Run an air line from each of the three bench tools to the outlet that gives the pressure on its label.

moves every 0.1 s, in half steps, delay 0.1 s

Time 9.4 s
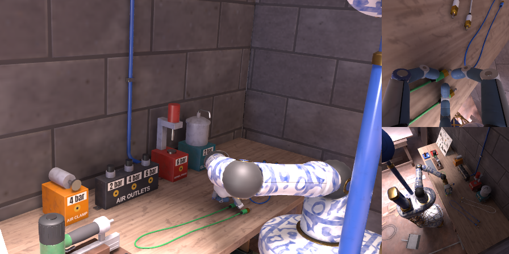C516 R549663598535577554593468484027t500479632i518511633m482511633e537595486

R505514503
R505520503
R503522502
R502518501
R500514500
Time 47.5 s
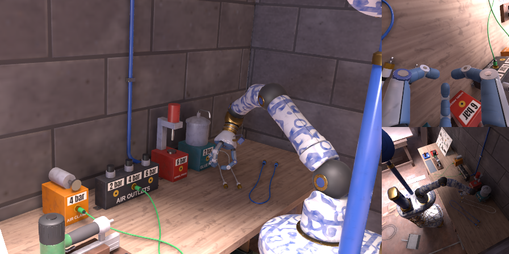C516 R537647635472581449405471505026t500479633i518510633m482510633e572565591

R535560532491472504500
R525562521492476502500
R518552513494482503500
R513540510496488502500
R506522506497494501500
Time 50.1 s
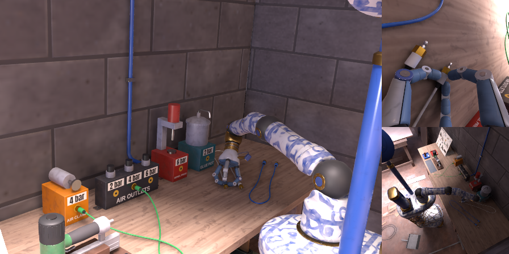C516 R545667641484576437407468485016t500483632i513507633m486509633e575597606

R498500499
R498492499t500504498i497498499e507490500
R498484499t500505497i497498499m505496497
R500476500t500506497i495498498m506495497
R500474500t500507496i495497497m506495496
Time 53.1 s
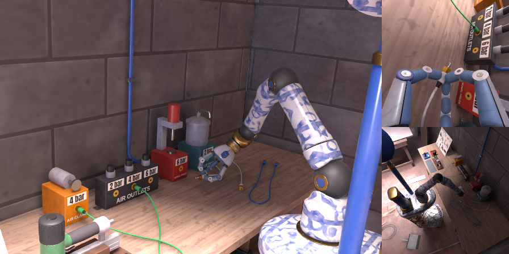C516 R520651622431569480442464573010t500484633i507504630m488508633e577551581

R476498477501538503500m507490493
R476498477500538504500i500497500m506490493
R475498476500538504500
R476500477501538503500t500512490
R475500476501538503500i499498500m507489493
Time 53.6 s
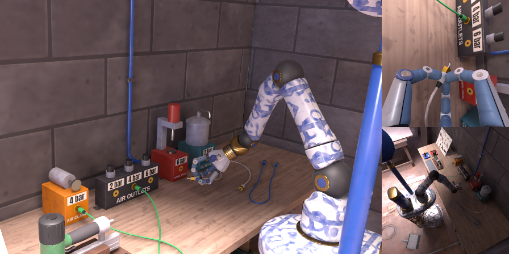C516 R514651617426567505472462588010t500484633i508503630m488508633e577543572

R473500475501538503500t500513489i497497499m508488491
R470500476501538503500t500512490i499498500m507489493
R466504476501538503500
R457506478501538503500i497498499m508488491
R453508477502538504500t500514488i496497498m509487490
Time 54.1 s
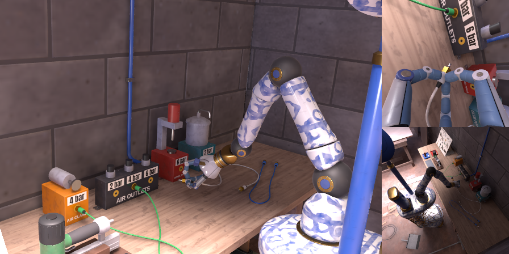C516 R506652611430565530504462592010t500484633i508503630m488508633e573540562

R450510475503538502500m510487490
R448510479503538502500
R444508489503538502500
R443508499505534503500
R444508514503528502500
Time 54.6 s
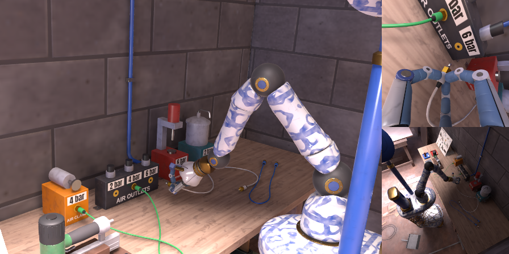C516 R492655607443563552534461585010t500484633i508503630m488508633e557544546

R448508526503522502500
R458506529503516502500
R468504523503510502500
R483500513502506501500
Rt500510491i501500502m506489493
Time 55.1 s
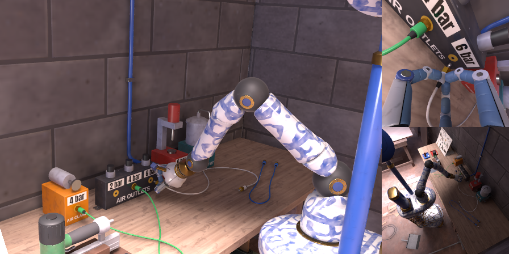C516 R482657612451562561547460578010t500484633i508503630m488508633e545553537

hold
Rt500511491
Ri499499501
hold
hold
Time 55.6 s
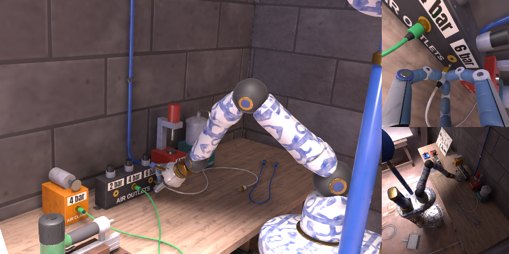C516 R482657612451562562548460578012t500484632i510504632m487508633e545554536

Ri497498498
hold
hold
hold
R500500500
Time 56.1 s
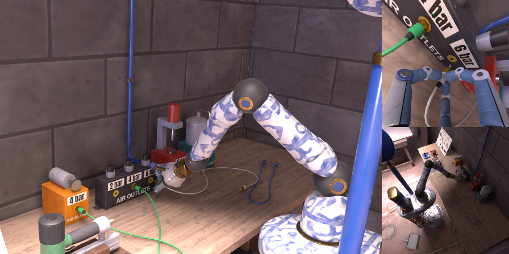C516 R482657612451562562548460578011t500484632i509504631m487508633e545554536

hold
hold
hold
hold
hold
R499500502500494500500
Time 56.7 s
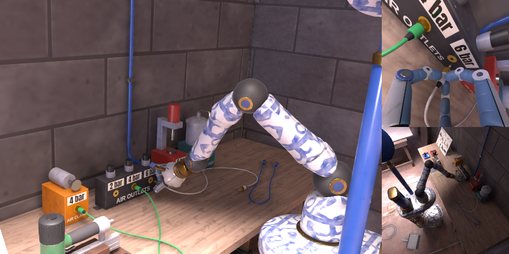C516 R482657612451562562548460578011t500484632i509503631m487508633e545554536

R496500502500488500500
R495498504500484500500
R494496503500484500500
R494498503
R492500507
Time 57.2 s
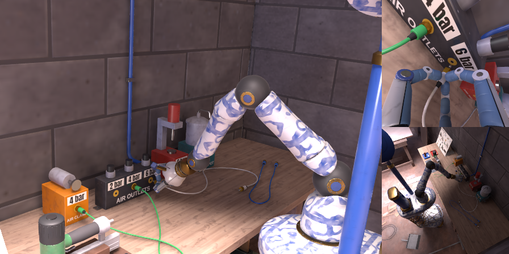C516 R480657613445562557540459582011t500484632i509503631m486508633e547552543

R492500507
R493500508
R493500508
R492500507i498500499m509490492
R489498507
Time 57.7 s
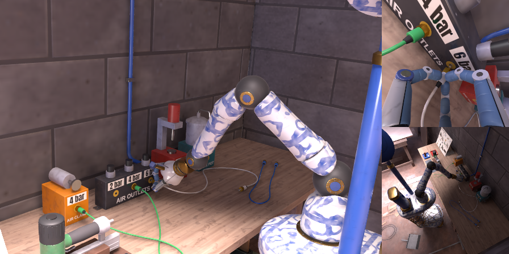C516 R478657615445562556539459583011t500484632i509503631m486507633e547553544

R490498510500500500500
R489498512t500512491i496498498m511489490
R490500510t500513490i495497497m512488489
Ri494497497
Rt500512491
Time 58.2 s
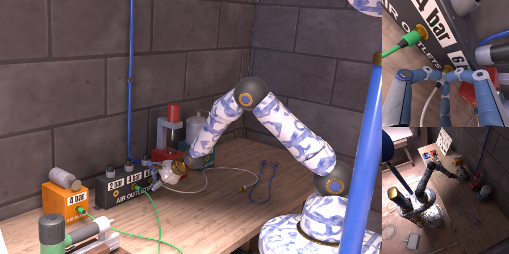C516 R476657616445562556538459583011t500484632i508503630m486508633e546554545

Ri495498498
hold
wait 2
R498500503t500509494i497498499m510492493
R502500501502500501500t500503498i499499500m503497498
R504502500508498509500t500499500i501500500m499500500
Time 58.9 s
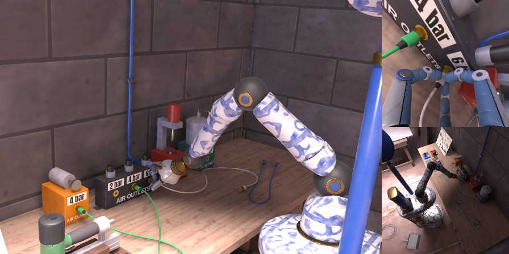C516 R476657616445562556538459583011t500484632i507503630m486507633e546554545

R504506500517496519500t500498500i501501500m499501500
R504508500521494524500t500498500i502502500m498501500
R504508498521494524500t500497500i503502500m497501500e475534504
R503508499521494524500i503502500m497501500e471540502
R503506499523494525500m499500500e469546505
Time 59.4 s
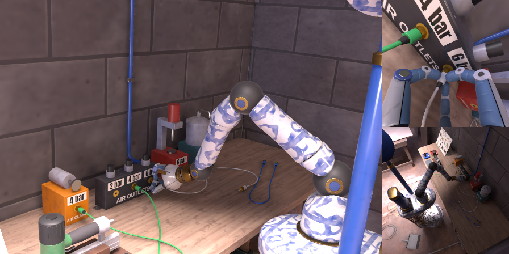C516 R477657616435545561542455579016t500481632i510504630m484508633e543559547

R503504499522494526500t500501500
R503502499519494523500t500501500i502501500
R501500498513496514500i503503501
R500500500505498507500m500501500
Ri503502502
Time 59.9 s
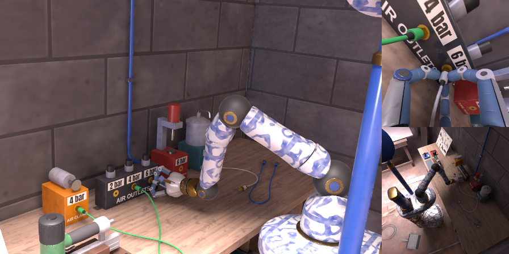C516 R477657616425521563547451573019t500481632i513506630m483509633e537569549

Rt500503500i499500502m503499500
Rt500505501i497499502m505498500
Ri496498501
Rt500499500i496498500m505497500
Ri495497500m503499500
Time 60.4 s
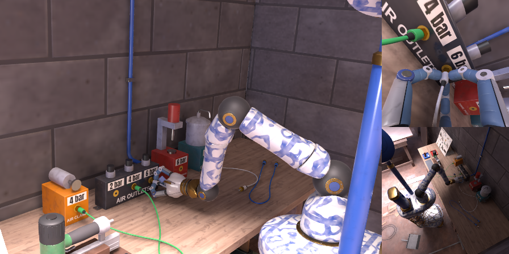C516 R477657616425520563548451573014t500485633i512507633m487508633e536570549

Rt500505496i494496495m506496495
Rt500516490i482490484m518490484
R500500500t500520486i478488477m523487477
Rt500519486i477487476m523487477
R498500503t500520485i475485472m525485474
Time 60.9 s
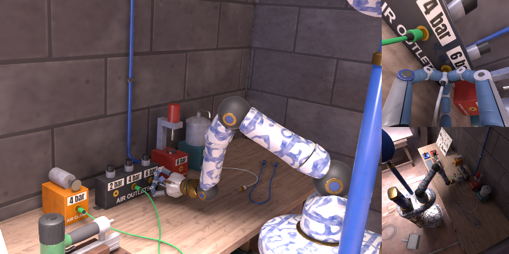C516 R476657616425520563548451573010t500486632i510506633m489507632e536570549

R491500508t500522482i473484468m527484470
R486500513t500523481i472483466m528483468
R482500515
R479500520i472483468
R476500521
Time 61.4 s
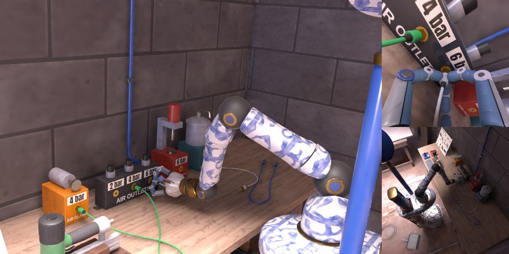C516 R475657617425520563548451573010t500486631i510506632m489507632e536570550

R475500523
R472500525
R473500526i473484471
hold
Ri474484475
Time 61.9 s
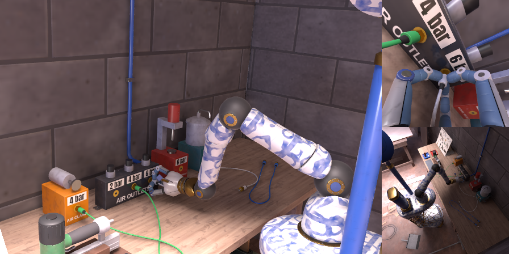C516 R474657617425520563548451573011t500485631i509506628m487506632e536571550

hold
R479502520
R485500514502500501500
R492500509
R498500503
R502500501t500519486i479488482m524487477
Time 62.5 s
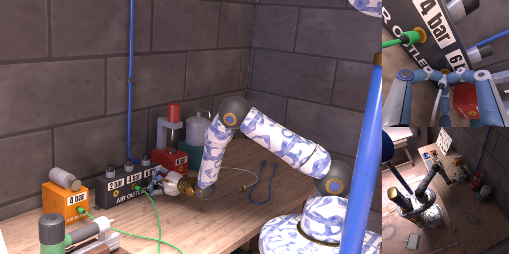C516 R474657617425520563547450573010t500485632i509506628m487506632e536570550

R502500501t500507496i492495495m510495494
Rt500499500i500500499m500499500
Rt500498499m499500499
Rt500498499i501501499m498500499
Rt500498499i502501499m498501499
Rt500495500i506503501m494503500
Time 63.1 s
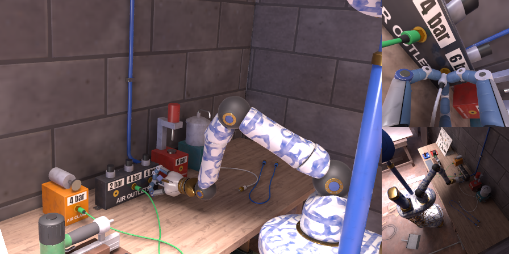C516 R475657617425520563548450573013t500483632i509506629m486507632e536570550

Rt500494500i507504502m494504500
Rt500497500i507504503m496503500
Rt500500501i505503503
R504498498t500502501i502501502m501500500
R518490489
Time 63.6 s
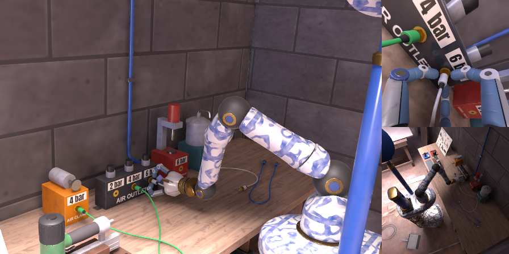C516 R475657617425520563548450573027t500478632i517510631m481511632e536570550

R537480480498498499500e513472489
R560466479498492496500e526454494
R580458486498488496500e542442508
R593456496495482493500e556436523
R596460505494474490500e564440537
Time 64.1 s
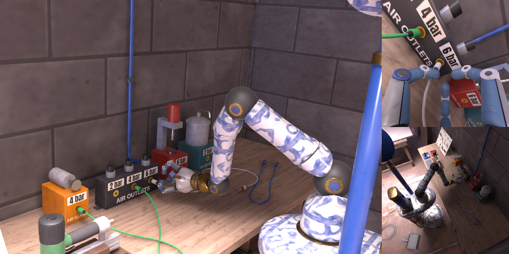C516 R489650613421523558542451576026t500479633i518511632m482510632e545557550

R589472514493468489500e561454547
R577486523492466486500
R567494527493466484500
R566498529493466484500
R565498531493464484500
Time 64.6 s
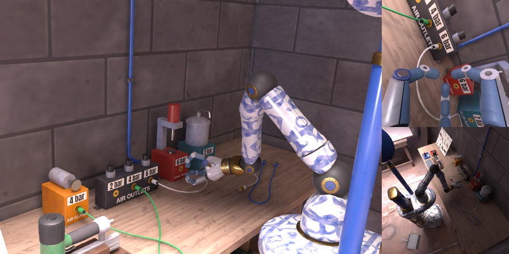C516 R508645616413534535516452586026t500479633i518510632m482510632e557550560

R565498531494464483500
R565498531497464482500e523508541
R564500530498464483500e515514539
R562500529498464483500e515518539
R564498530500466484500e515520539
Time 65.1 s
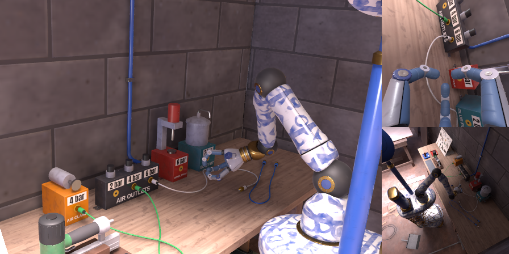C516 R525645623413548506481456588026t500479633i518510632m482510632e565551572

R564498530501466482500
R562500529503466483500
R560500528503466483500
R560500528505466484500
R558502527505466484500
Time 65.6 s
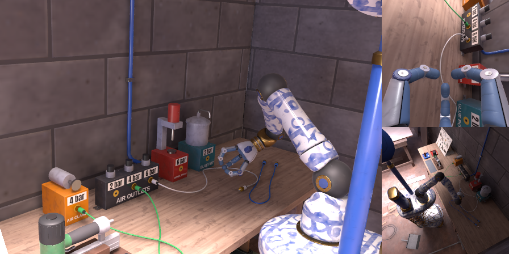C516 R544645630425563479446461574026t500479633i518510632m482510632e569558583

R559506525506466485500
R558524524508468486500
R552546521507470488500
R542558515506476490500
R531560511505482491500
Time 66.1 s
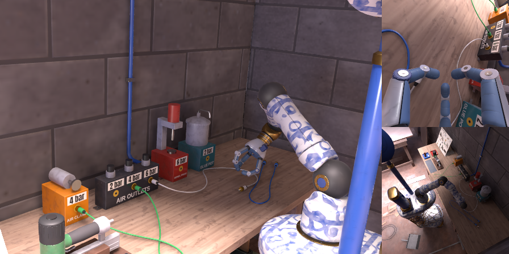C516 R558650635441572464424465555026t500479633i518510632m482510632e571566591

R522550506503488495500
R516538505502492497500
R508520502
R503506499503498499500
R500500500
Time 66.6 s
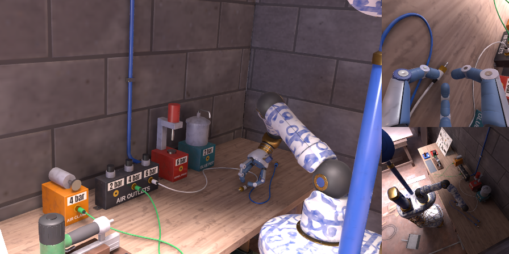C516 R564662637449576460417467545026t500479633i518510632m482510632e572574597

hold
R498500499
R497506498
R493514496
R493520496
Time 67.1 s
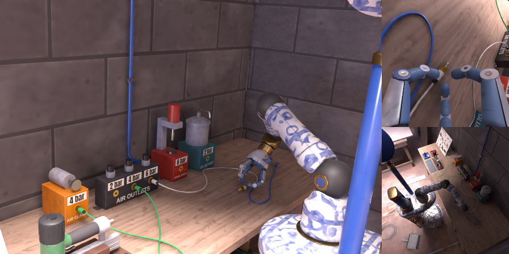C516 R563663637449576460417467544026t500479633i518510632m482510632e571574597

R497522498
R498518499
R500514500
R500510500
R500510500
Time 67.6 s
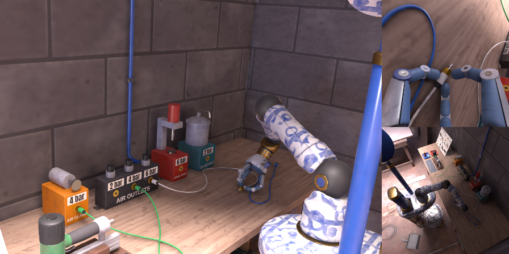C516 R563667636449576460417467544025t500481632i518510632m482511632e571577597

Rt500504501i496498500m504498500
hold
Ri496498500m503497500
Rt500503501i496498501m503497501
Rt500499500i496498500m499499500
Rt500498500i496497500
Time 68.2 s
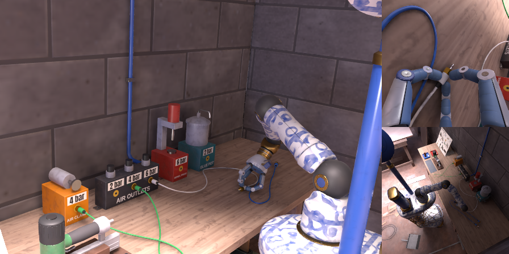C516 R563668636449576460416468545017t500484632i514508632m486510633e571577597

Rt500501499i497498498m502497498
Rt500504499i495497497m505496497
R497504501
R496500502
R496492502t500504498i496498497m505496497
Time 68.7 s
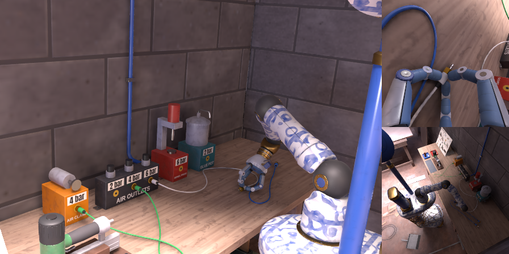C516 R563667636449576460416468544014t500484632i512506631m487509632e571577597

R497484501t500505498i496498498m506495497
R498478499
R501474498t500506496i496498498m507494495
R500472500i496498498m507494494
R500470500t500507495m508493493
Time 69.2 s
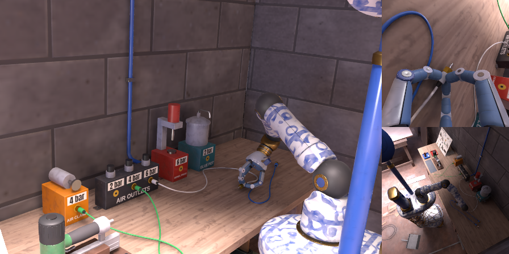C516 R563663636449576460417467544010t500484633i508504629m488509633e571574596

R500478500t500508495i496498498
R500488500
hold
hold
hold
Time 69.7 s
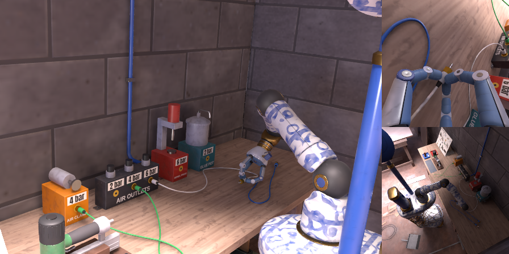C516 R562659636449576460417467544009t500484633i506504627m488509632e571571595

R481488501499508502500t500508494i499499500m509492492
R461474500499516502500
R448466498499524502500
R445466499499530502500e479468465
R457478498498536503500e481472466
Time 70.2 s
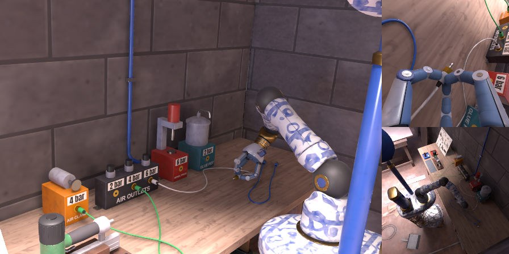C516 R555654637444575465422466553009t500484633i506503627m489509632e569567591

R467490497498538503500
R477496496498538503500i499499502
R480498495498538503500
R480500495500538504500
R480500495500538504500
